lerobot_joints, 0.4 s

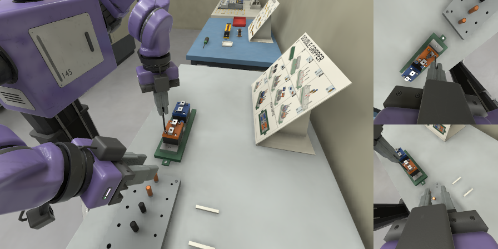R joints 151 95 32 126 -49 -67 -17, 450 -249 187, 33 63 -71, 88 -47 -1, 26. L joints 128 8 63 102 -34 -75 45, 406 -50 170, 3 -4 -100, -81 -59 0, 4. Torso joints 772. Base. Camera 580 -408 471, -20 71 -68, 96 27 0
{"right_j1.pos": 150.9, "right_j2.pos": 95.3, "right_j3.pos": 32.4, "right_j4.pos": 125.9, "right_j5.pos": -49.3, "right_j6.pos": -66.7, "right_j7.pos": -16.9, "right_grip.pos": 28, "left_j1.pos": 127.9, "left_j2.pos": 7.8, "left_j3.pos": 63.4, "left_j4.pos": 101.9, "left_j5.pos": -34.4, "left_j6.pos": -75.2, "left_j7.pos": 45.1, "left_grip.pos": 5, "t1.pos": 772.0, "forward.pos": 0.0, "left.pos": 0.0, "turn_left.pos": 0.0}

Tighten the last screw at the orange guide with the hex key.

{"right_j1.pos": 150.9, "right_j2.pos": 95.3, "right_j3.pos": 32.4, "right_j4.pos": 125.9, "right_j5.pos": -49.3, "right_j6.pos": -66.7, "right_j7.pos": -16.9, "right_grip.pos": 28, "left_j1.pos": 141.9, "left_j2.pos": -2.6, "left_j3.pos": 51.8, "left_j4.pos": 101.0, "left_j5.pos": -19.9, "left_j6.pos": -65.3, "left_j7.pos": 95.6, "left_grip.pos": 0, "t1.pos": 771.7, "forward.pos": 0.0, "left.pos": -0.1, "turn_left.pos": 0.0}
